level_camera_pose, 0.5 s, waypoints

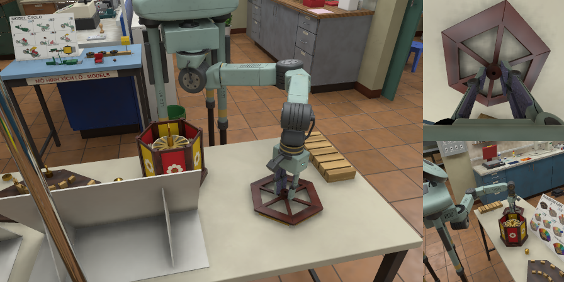R 200 608 664, 0 100 0, -62 0 78, 28. Base. Camera 644, -2 54 84, 100 3 0
R550652416500600500438500578028 B500500500

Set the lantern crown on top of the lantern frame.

R536615420501600500442500582021
